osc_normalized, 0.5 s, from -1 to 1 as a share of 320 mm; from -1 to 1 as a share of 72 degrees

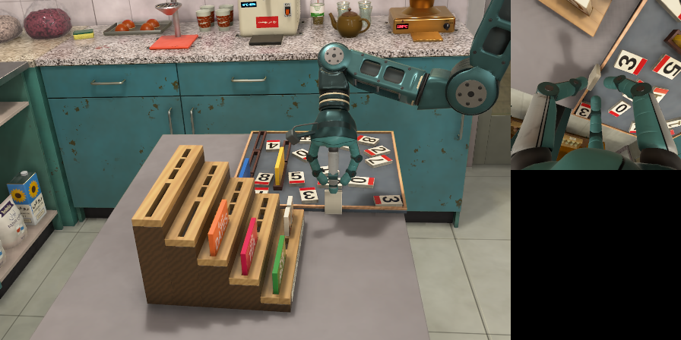R 420 57 76, 0 0 -100, 21 -98 0, 30, tips 0 -23 153, 20 12 153, -21 12 153. Base. Camera 179 1066 644, 34 -82 -46, -93 -35 -6

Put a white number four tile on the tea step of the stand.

[0.001, 0.001, -0.047, 0.000, 0.000, 0.000, 0.79, 0.000, 0.025, -0.006, -0.028, -0.017, -0.010, 0.026, -0.016, -0.009, 0.000, 0.000, 0.000]
